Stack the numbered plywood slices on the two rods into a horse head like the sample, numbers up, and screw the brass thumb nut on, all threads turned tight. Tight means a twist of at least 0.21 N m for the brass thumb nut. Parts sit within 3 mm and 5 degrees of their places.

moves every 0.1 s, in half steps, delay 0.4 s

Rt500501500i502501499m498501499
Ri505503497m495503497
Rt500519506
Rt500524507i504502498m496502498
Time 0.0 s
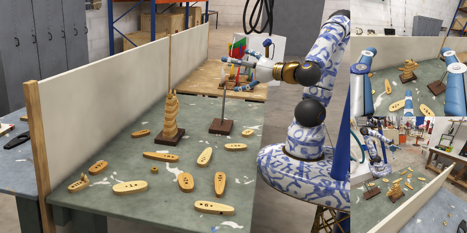C520 R553557538427507568564543564142t500418647i571541647m429541647e645519553

Rt500524506
Rt500528502
Rt500531498
Rt500530496
Rt500529493
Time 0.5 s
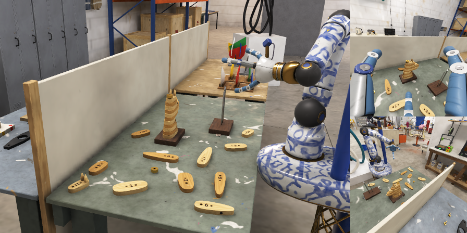C520 R553557538427507568564543564142t500428650i575543644m425543644e645519553

Rt500527490
Rt500526487
Rt500524483
Rt500522480
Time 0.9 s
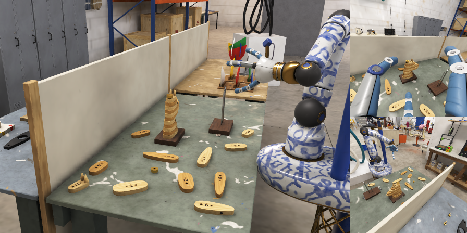C520 R553557538427507568564543564122t500469652i576544644m424544644e645519553

Rt500519478
R500494500t500516478
R500482500t500513482e500482500
R500466500t500509489e500464500
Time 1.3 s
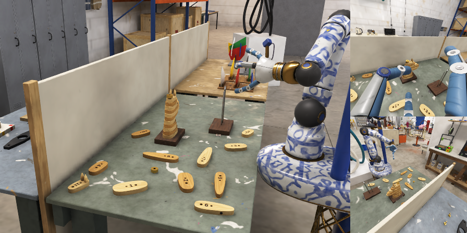C520 R553557538427507568564543564102t500502638i576544644m424544644e645519553

R500454500t500505496e502458502
R500450500t500502500e504460504
R500454500t500500502e502460502
R500460500t500499497e500460500
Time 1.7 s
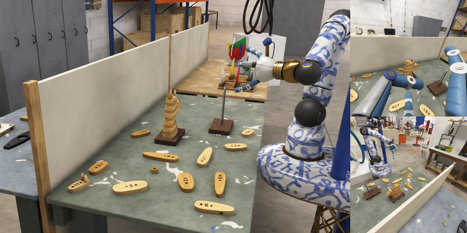C520 R553555538427507568564543564117t500524611i576544644m424544644e645518553

R500464500t500499497e500460500
R500472502t500499498e496460496
R500486502t500499498e494474497
Rt500499498
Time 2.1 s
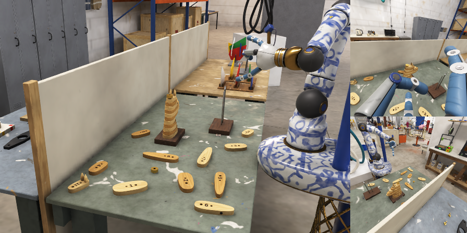C520 R553545538427507568564543564121t500529608i576544644m424544644e646509553

Rt500499497
Rt500500496
Rt500500496
R500500500
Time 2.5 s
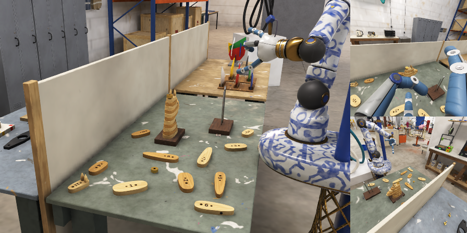C520 R553539538427507568564543564120t500528605i576544644m424544644e645501553

R498506500494502499500
R492524503482508498500
R485546506463514496500t500500501
R480568504445524494500
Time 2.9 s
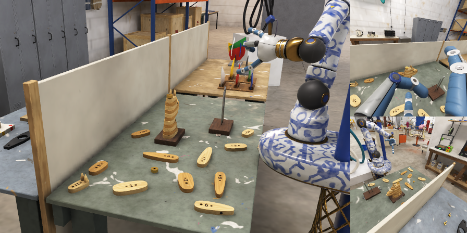C520 R553539538427507568564543564119t500527600i576544644m424544644e645501553

R482588498427536494500
R480602484411548498500t500499498
R476606466400562503500t500499497
R468600445394580508500
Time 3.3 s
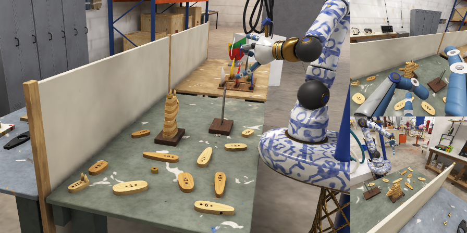C520 R551545539432518571568550553120t500527599i576544644m424544644e642500551

R454584427393592512500
R434562415393604516500
R414536415397610516500
R391514424403612515500
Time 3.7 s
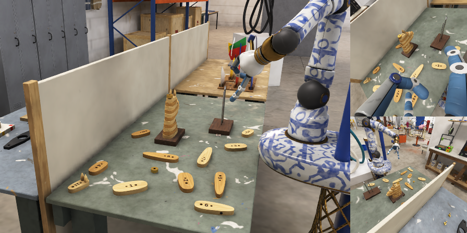C520 R547568535457564563576564486119t500527598i576544644m424544644e631499545

R375492442413608514500t500500501
R373478464423598513500t500501501
R379470483433586510500t500501502
R397470497445570508500
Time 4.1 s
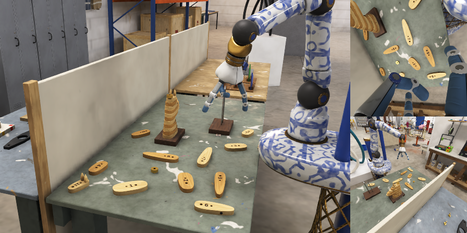C520 R534584516482597519522523405119t500527597i576544644m424544644e615501540

R420476505458552507500t500501502
R453482507474532505500t500500501
R480490502t500499498
R496496500498502502500
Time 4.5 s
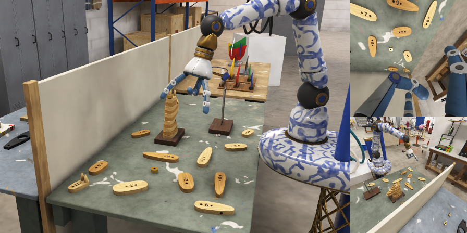C520 R506580506472593478450466420119t500527598i576544644m424544644e601504540

R500500500500500502500
hold
hold
B503500501
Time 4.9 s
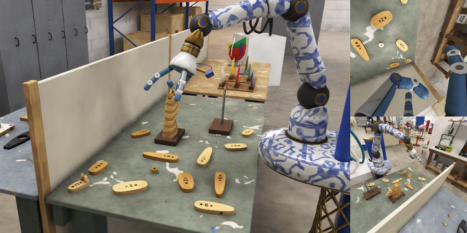C520 R494576507462587468433451445119t500528599i576544644m424544644e596506541

B511499505
Rt500500501 B520499509
B528498513
Rt500501501 B534498515
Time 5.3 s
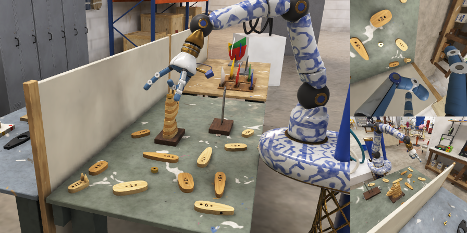C520 R494576507461587468433450445119t500527597i576544644m424544644e597506541

Rt500501501 B537498517
Rt500501502 B537498517
Rt500500501 B535498515
Rt500499498 B530498513
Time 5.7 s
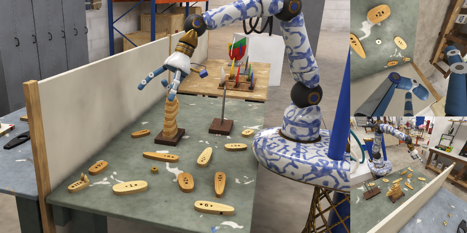C520 R488576506462587467435450443119t500527598i576544644m424544644e590506543

B523499510
B513499506
hold
hold
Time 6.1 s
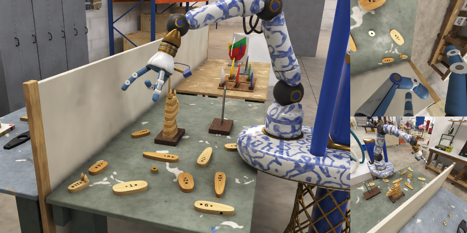C520 R475576505464587466438450440120t500528600i576544644m424544644e575506548

hold
hold
Rt500500501
hold
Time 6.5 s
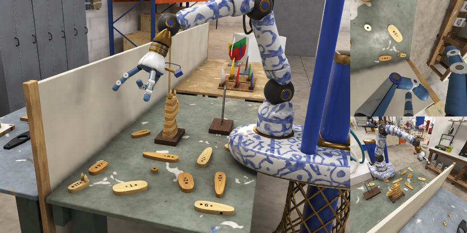C520 R470576505465587465439450439119t500527597i576544644m424544644e569506549

Rt500501501
Rt500501501
Rt500501502
Rt500500501
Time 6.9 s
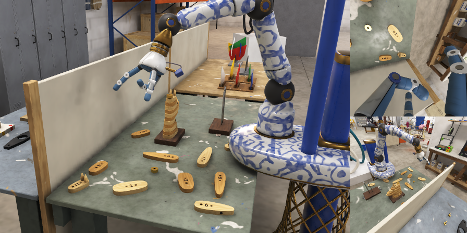C520 R470576505465587465439450439119t500527598i576544644m424544644e569506549

R500508500500498500500t500499498
R498530498500494500500
R494556497502486498500
R490576497504472496500
R484588500506458495500
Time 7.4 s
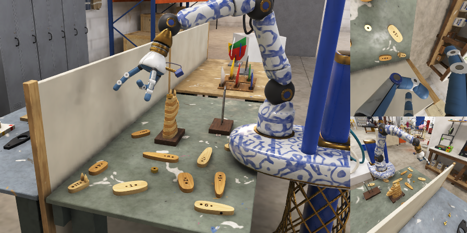C520 R470576505465587465439450439120t500528600i576544644m424544644e569506549

R480592502508448495500
R480588500508444497500
R477588496510442497500t500500501
R477586495510442499500
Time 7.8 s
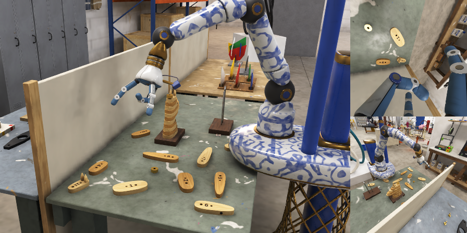C520 R469590504473588462449453428119t500527597i576544644m424544644e562509549

R477588493510442499500t500501501
R477590493510442501500t500501501
R479592490508448503500t500501502
R483584488506460503500t500500501
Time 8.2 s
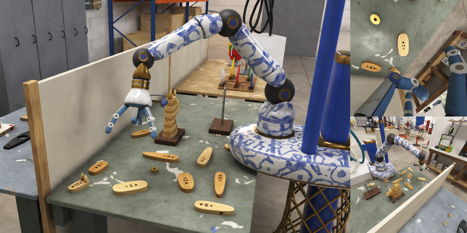C520 R464610504493592461483460410119t500527598i576544644m424544644e544521550

R489564491506474501500t500499498
R496544496504486502500
R498524498
R500510500500498502500
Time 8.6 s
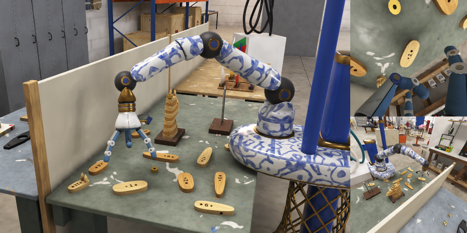C520 R460631502508594468522467408120t500528600i576544644m424544644e528540547

R500504500
hold
hold
Rt500500501
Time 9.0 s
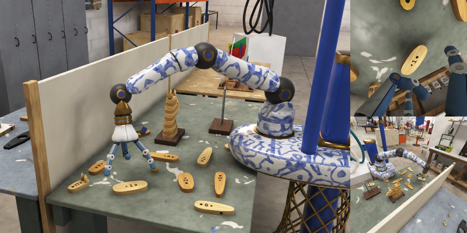C520 R459639501510595471531469410119t500527597i576544644m424544644e524549544

R500500500
Rt500501501
Rt500501502
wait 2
Rt500499498
R500504500t500499497
R500518502
